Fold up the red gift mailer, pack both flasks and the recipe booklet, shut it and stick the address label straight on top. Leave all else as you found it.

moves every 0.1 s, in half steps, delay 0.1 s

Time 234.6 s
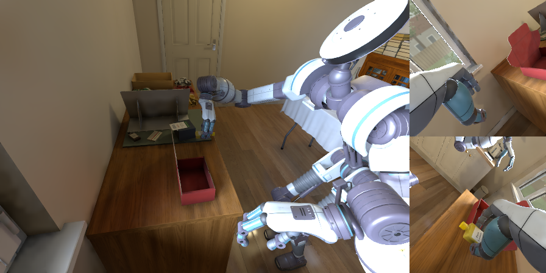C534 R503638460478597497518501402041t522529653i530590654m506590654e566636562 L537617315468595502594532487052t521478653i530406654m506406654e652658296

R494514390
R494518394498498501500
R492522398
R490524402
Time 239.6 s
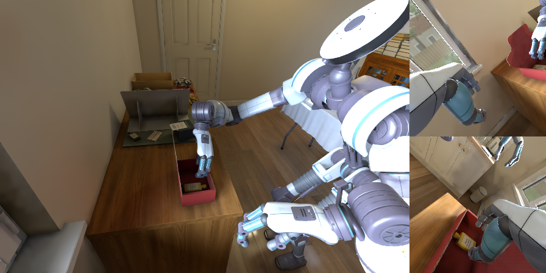C534 R498647416477597496517500401063t521516653i530600654m506600654e550644531 L538617314468595503594532487052t521478653i530406654m506406654e652659296

R484484627501510497500
R479490630502510499500
R479490630500510500500
R477490628500510500500
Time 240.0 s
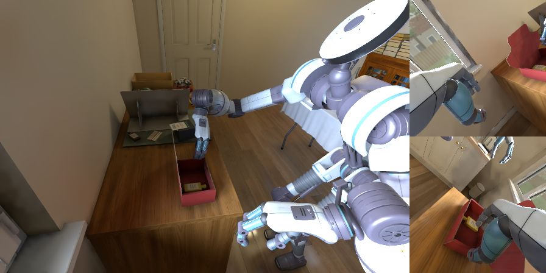C534 R495644442477597497510500401065t522515653i530600654m506601654e559640550 L537617314468595503594532487052t521478653i530406654m506406654e652659296

R475490628502512499500
R463490624502514499500
R449488613502518499500
R421488588502522499500
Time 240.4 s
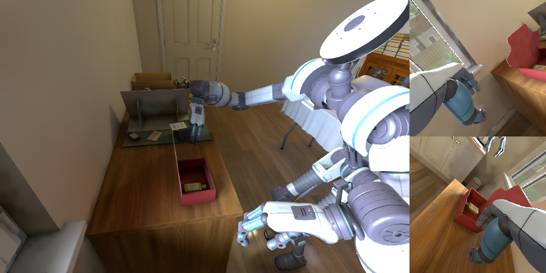C534 R487641468477597499500500400065t522515653i530600654m506601654e567634565 L537617315468595503594532487052t521478653i530406654m506406654e652659296

R395486562502528499500
R377492538502530499500
R372498527501530502500
R370504523501530502500
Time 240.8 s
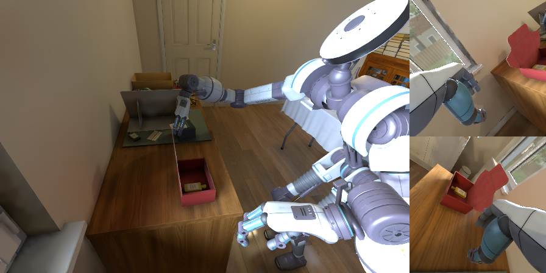C534 R464640478479598504481500402065t522515653i530600654m506601654e560631560 L537617314468595503594532487052t521478653i530406654m506406654e652658296

R371506525501532502500
R373510524502532503500
R375512523502530503500
R376514522502530503500
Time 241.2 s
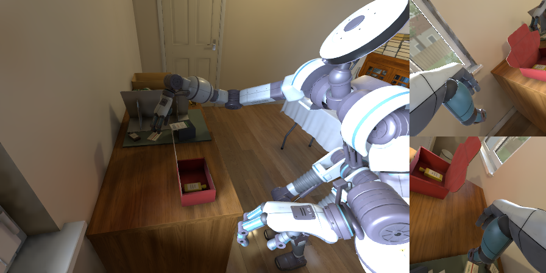C534 R438641484481598508460500408065t522515653i530600654m506601654e549628549 L537617315468595502594532487052t521478653i530406654m506406654e652658296

R378518521502530503500
R381522521502530503500
R383524520503528505500
R387528520503526505500
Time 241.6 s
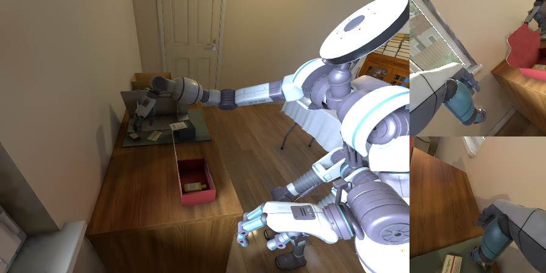C534 R414646489484598512442500418066t522515653i530600654m506601654e538622536 L537617315468595502594532487052t521478653i530406654m506406654e652658296

R396530516503524505500
R433520510502516503500
R472508501
hold
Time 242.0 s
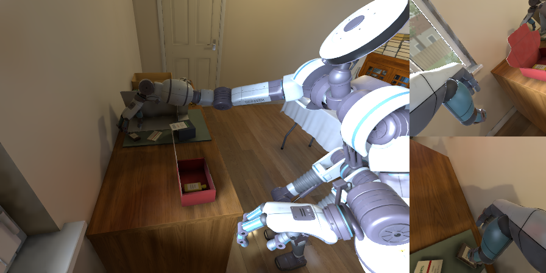C534 R400650491485598514433501425066t522515653i530600654m506601654e531616525 L537617314468595503594532487052t521478653i530406654m506406654e652658296

hold
hold
hold
hold
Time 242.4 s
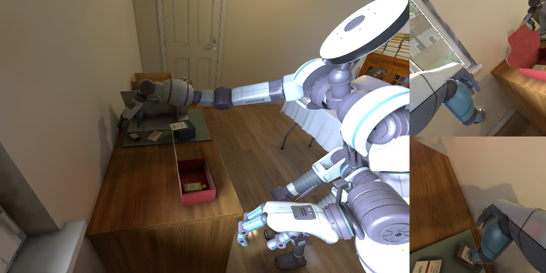C534 R400650491484598515433500425066t522515653i530600654m506601654e531616525 L537617315468595503594532487052t521478653i530406654m506406654e652659296

R497500499
hold
hold
hold
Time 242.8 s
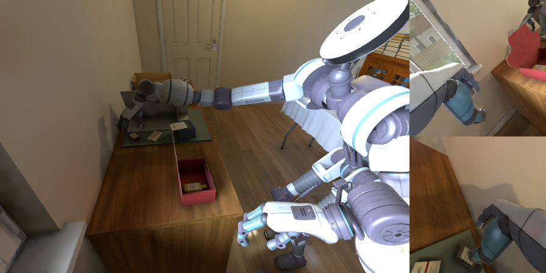C534 R399650491484597515433500425066t522515653i530600654m506601654e531616525 L537617315468595503594532487052t521478653i530406654m506406654e652659296

R491528515500502500500
R480554532500504500500
R474570541500504500500
R474564538
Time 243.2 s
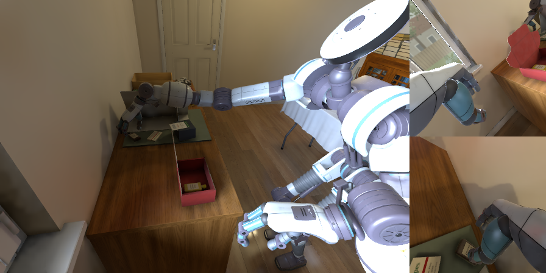C534 R396659496484598515432500427066t522515653i530600654m506601654e530616523 L537617315468595503594532487052t521478653i530406654m506406654e652659296

R482556528501502502500
R491544520
R496538517
R498536515
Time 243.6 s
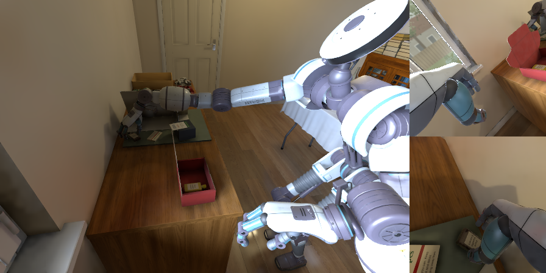C534 R394669501484597516431500427066t522515653i530600654m506601654e529616520 L537617314468595503594532487052t521478653i530406654m506406654e652658296

R499524510
hold
R499506503
Rt500503500i500498500m500499500
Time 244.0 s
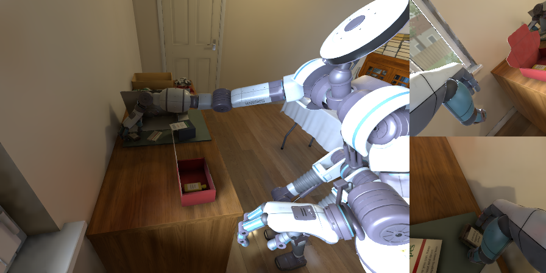C534 R394671502483597515431500427065t522515653i530600654m506601654e529617519 L538617314468595503594532487052t521478653i530406654m506406654e652659296

Rt500507500i500494500m500495500
Rt500510500i500491500m500492500
Rt500506500i500488500m500489500
Rt500497500i500489500m500489500
Ri500489500m500490500
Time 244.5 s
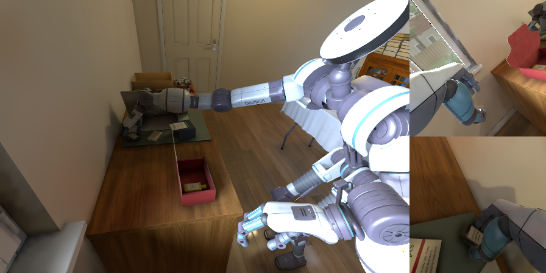C534 R393671502483597515431499427049t522523653i530592654m506591654e529617519 L538617314468595503594532487052t521478653i530406654m506406654e652659296

Rt500504500i500499500m500501500
Rt500513499i500498499m500501499
Rt501521497i500493498m500498498
Rt501518497i500491498
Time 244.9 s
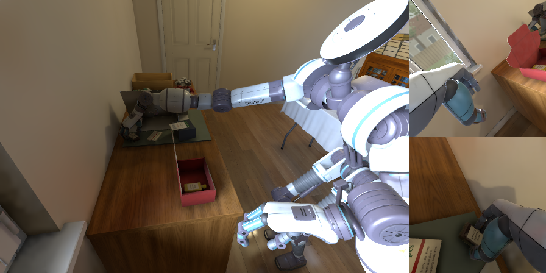C534 R393671503483597515431499427043t522525653i529589654m506589654e529617519 L538617314468595503594532487052t521478653i530406654m506406654e652659296

Ri500489498m500493498
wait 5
R500504500
R501494497
R503480493
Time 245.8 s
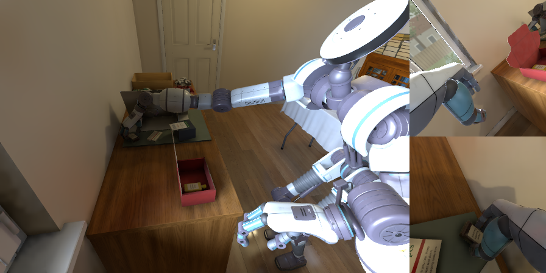C534 R393671502483597515431500427041t522527653i529588654m506588654e529616519 L538617314468595503594532487052t521478653i530406654m506406654e652659296

R504462483
R505448475
R506440465
R507436460
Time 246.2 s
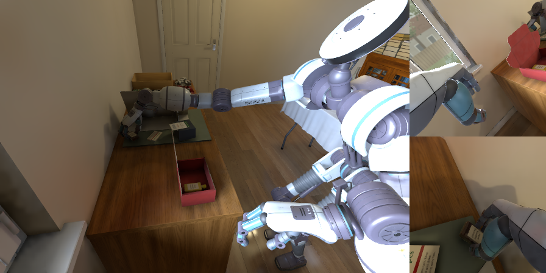C534 R394663499483597516431500427041t522527653i530588654m506588654e530616521 L537617315468595503594532487052t521478653i530406654m506406654e652658296

R509434454e497486507
R509438459
R505460475
R502484489
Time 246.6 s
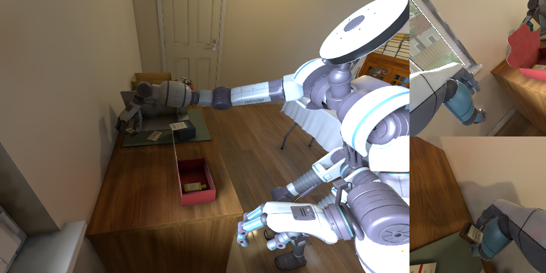C534 R396650490483597516431500427041t522527653i530588654m506588654e529614522 L537617314468595503594532487052t521478653i530406654m506406654e652658296

hold
hold
hold
hold
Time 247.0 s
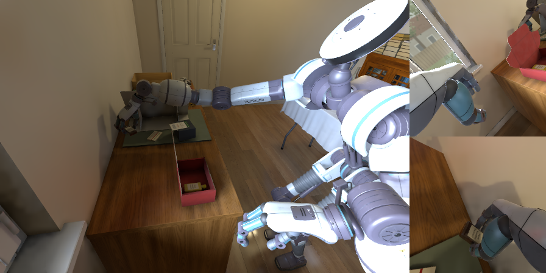C534 R396650490484597516431500427041t522527653i530588654m506588654e529614522 L537617315468595503594532487052t521478653i530406654m506406654e652659296

R501498502
R501498502
R501498502
hold
hold
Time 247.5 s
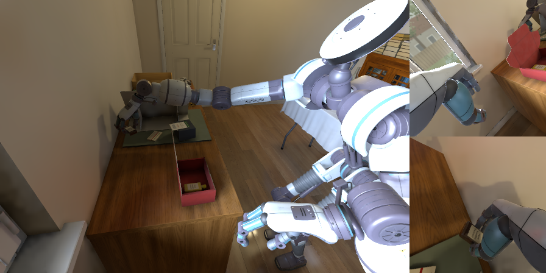C534 R396650490484597516431500427041t522527653i530588654m506588654e529614522 L537617315468595503594532487052t521478653i530406654m506406654e652659296

R548488490500490500500
R594476480500478500500
R625472477500472500500
R628472478497472499500
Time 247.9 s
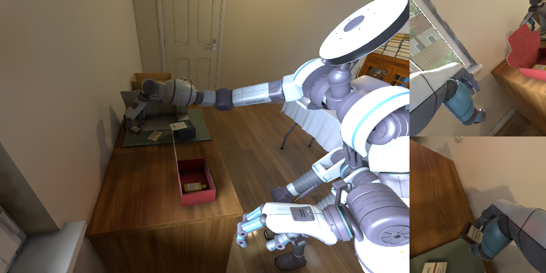C534 R411646487481597514440500420041t522527653i530588654m506588654e537622534 L537617315468595503594532487052t521478653i530406654m506406654e652659296

R629480475498472497500e560534576
R626484474500470496500
R627486476500470496500
R629486475498470497500
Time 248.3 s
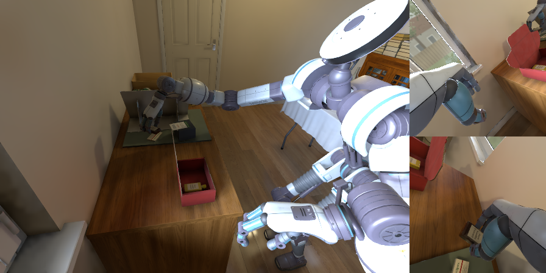C534 R437642481478597510458500409041t522527653i530588654m506588654e549629548 L537617314468595503594532487052t521478653i530406654m506406654e652659296

R630488477498470497500
R629490475498470497500
R629494475500470496500t500516497m501494499
R629496472500470496500
